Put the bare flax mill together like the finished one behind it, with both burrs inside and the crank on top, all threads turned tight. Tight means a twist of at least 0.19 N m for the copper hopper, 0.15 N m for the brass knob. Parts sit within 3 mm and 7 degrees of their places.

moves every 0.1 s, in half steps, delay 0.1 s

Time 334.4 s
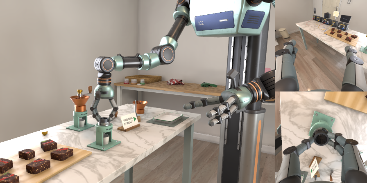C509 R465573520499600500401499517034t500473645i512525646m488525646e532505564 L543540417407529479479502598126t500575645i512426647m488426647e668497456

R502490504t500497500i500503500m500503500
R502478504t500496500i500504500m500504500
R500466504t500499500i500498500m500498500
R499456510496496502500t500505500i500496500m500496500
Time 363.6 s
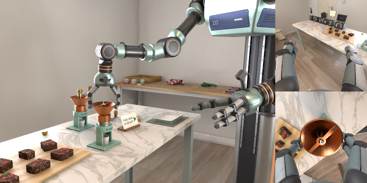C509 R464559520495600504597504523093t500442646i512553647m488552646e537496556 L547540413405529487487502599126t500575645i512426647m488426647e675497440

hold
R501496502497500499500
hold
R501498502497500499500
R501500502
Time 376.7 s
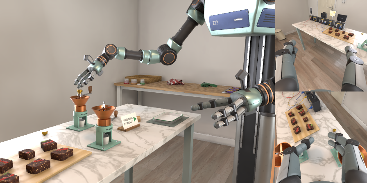C509 R432542555444567452441508581038t500472645i512527646m488527646e541505604 L547540413405529487487502599126t500575645i512426647m488426647e675497440

R502498499
R504500498
hold
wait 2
B503498502
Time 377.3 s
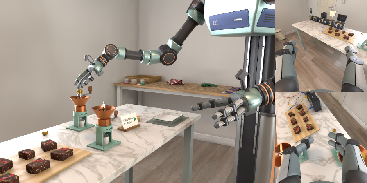C509 R432542555444567452441508581040t500471646i512527646m488528646e542505604 L547540413405529487487502599126t500575645i512426647m488426647e675497440

B511491509
B523482517
R492502502 B535473525
B543468531
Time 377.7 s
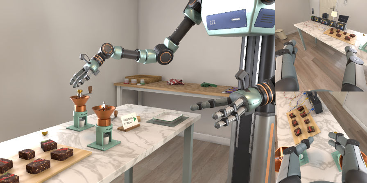C509 R428540551444567451439507579040t500471646i512527646m488528646e534505603 L546540412406529484484502599126t500575645i512426647m488426647e671497443

B545466533
B544467532
B539471529
B531477523
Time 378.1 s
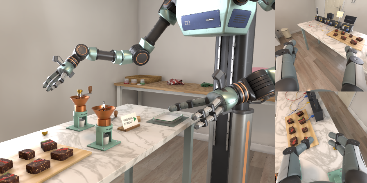C509 R400543538450568446432508573040t500471646i512527646m488528646e505505599 L532540411408530475475503597126t500575645i512426647m488426647e657497453

B519486515
hold
hold
hold
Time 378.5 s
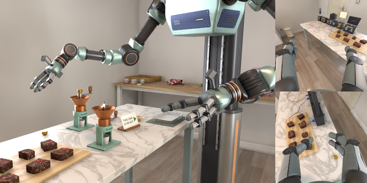C509 R390542529453568443428508569040t500471646i512527646m488528646e491505596 L527540409409530470470503595126t500575645i512426647m488426647e650496457

hold
hold
hold
hold
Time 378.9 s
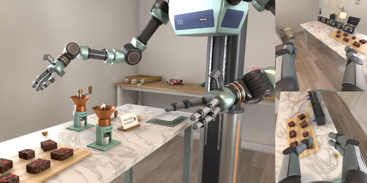C509 R392541529452567443428508569040t500471646i512527646m488528646e491505596 L529540409409529471470502595126t500575645i512426647m488426647e650497457

hold
hold
hold
R503498501
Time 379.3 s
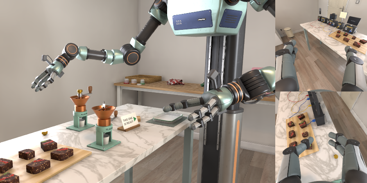C509 R391542529453567443428508569040t500471646i512527646m488528646e491505596 L528540409409529471470502595126t500575645i512426647m488426647e650497457

R500508500e498508496 L500508500e497512499
R498522501e499524498 L500524500e498526501
R501538502e499538498 L500538500e498540501
R501546502e501542497 L503548501e496548505
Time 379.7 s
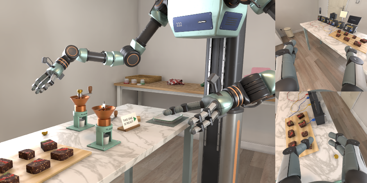C509 R391544529453567443428508569040t500471646i512527646m488528646e491507596 L529543409409529471470503595126t500575645i512426647m488426647e650499458

R503548501e501542497 L504550503e497548506
R503544501e501542497 L504544503e497546504
R503538501e499540498 L503538501e499540498
R503540501e499542498 L503540501e499542498
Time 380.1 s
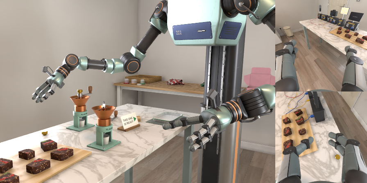C509 R391556529453567443428508569040t500471646i512527646m488528646e491517595 L529554409409529471470502595126t500575645i512426647m488426647e649509459

R501538502e499540498 L503540501e499542498
R501534502e498540501 L503534501e503538496
R501518502e496532502 L503520501e504526491
hold
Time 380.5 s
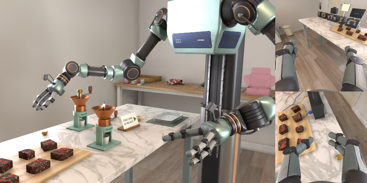C509 R391564529453567443428508569040t500471646i512527646m488528646e491526595 L529563409409529471470502595126t500575645i512426647m488426647e650518458

hold
hold
L501498502
hold
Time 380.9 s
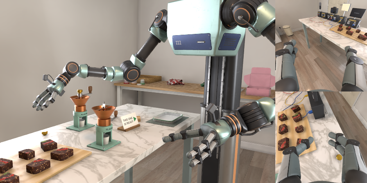C509 R391564529453567443428508569040t500471646i512527646m488528646e491528596 L529563409409529471470502595126t500575645i512426647m488426647e650519457

R501496511503496501500
R502492529508488502500
R503486551512480505500
R504480573517472506500
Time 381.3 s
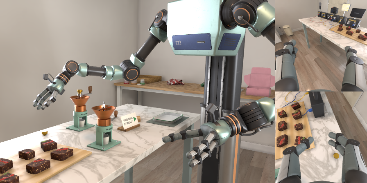C509 R391563533455569443424504565040t500471646i512527646m488528646e490527598 L529563408409529471470502595126t500575645i512426647m488426647e650519457

R506472593523462508500
R510468604525456509500
R513468611526454511500
R519468613525452509500
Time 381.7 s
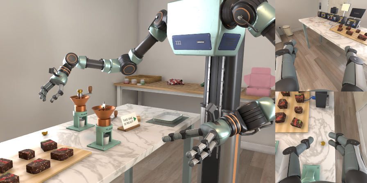C509 R393558550465576444411491544040t500471646i512527646m488528646e487520613 L529563409409529471470502595126t500575645i512426647m488426647e650519457

R523470613523452505500
R528474613523452504500
R537480612520452503500
R545488610518452499500
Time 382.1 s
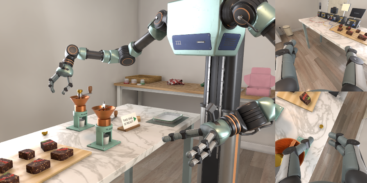C509 R399552578483585450402481502040t500471646i512527646m488528646e485507629 L529563409409529471470503595126t500575645i512426647m488426647e650519457

R553500605515452494500
R559512600511454491500
R566522594509458491500
R570528589506460490500
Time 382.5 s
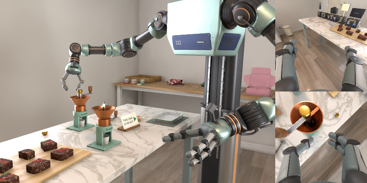C509 R411554601503590456407487467040t500471646i512527646m488528646e487496641 L529563409409529471470503595126t500575645i512426647m488426647e650519457

R575534587502462487500
R577538581499466487500
R581542581498468485500
R580544575497472486500
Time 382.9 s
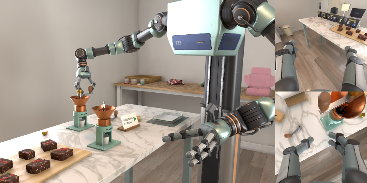C509 R428562619522589460418495443040t500471646i512527646m488528646e491490647 L529563409409529471470503595126t500575645i512426647m488426647e650519457

R582546574495476487500
R582548574494478489500
R581548567495482491500
R577548556496486493500
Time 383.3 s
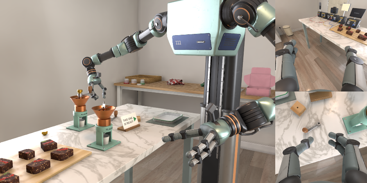C509 R446572636537584462429499429040t500471646i512527646m488528646e495489650 L529563409409529471470503595126t500575645i512426647m488426647e650519457

R566544541497490495500
R557544528498494496500
R542538514499496498500
R530528504
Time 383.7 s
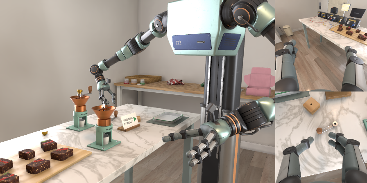C509 R458581643542582462434500425040t500471646i512527646m488528646e500492652 L529563409409529471470503595126t500575645i512426647m488426647e650519457

R519520497
R509510495
hold
hold
